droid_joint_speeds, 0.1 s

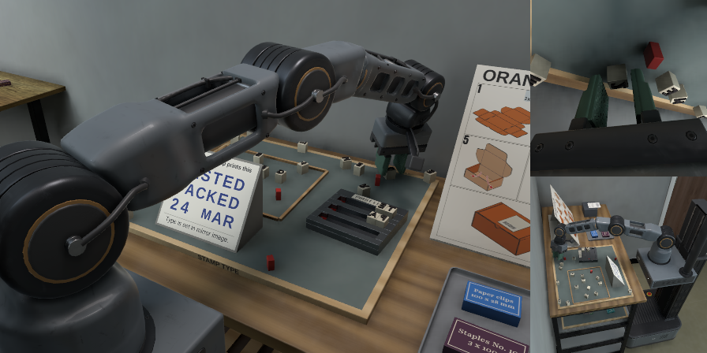R joints 15 74 35 15 65 -63, 715 -134 41, 19 19 -96, -67 74 1, 29. Torso joints 513. Base. Camera -141 -353 469, 75 45 -47, 52 -86 0

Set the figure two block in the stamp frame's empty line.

[0.00, 0.00, 0.00, 0.00, 0.00, 0.00, 0.86, 0.000, 0.000, 0.000, 0.00]
